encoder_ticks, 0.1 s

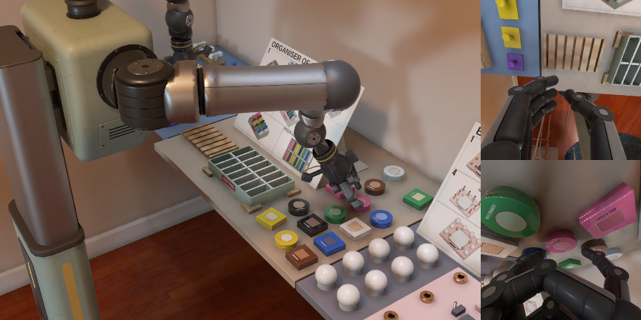R joints 90 28 -124 95 -61 -37 105, 612 -236 39, 48 -28 -83, 58 81 7, 59, tips 0 -36 140, 23 -39 43, 0 41 147, -23 -40 40. L joints 115 60 -123 129 -73 2 -113, 405 292 167, 0 0 -100, 1 -100 0, 10, tips 0 15 145, 23 -13 147, 0 -13 147, -23 -13 146. Torso joints 774. Base. Camera -323 -1212 1020, 43 72 -55, 85 -53 -3
3067,2363,640,3132,1359,1627,3247,59,0,-36,140,23,-39,43,0,41,147,-23,-40,40,3357,2726,645,3517,1214,2074,758,10,0,15,145,23,-13,147,0,-13,147,-23,-13,146,774,0,0,2048

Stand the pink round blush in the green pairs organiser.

3047,2359,634,3119,1384,1615,3229,60,0,-37,140,23,-9,21,0,41,146,-23,-9,20,3357,2726,645,3517,1214,2074,758,10,0,14,145,23,-13,147,0,-13,147,-23,-12,146,774,0,0,2048
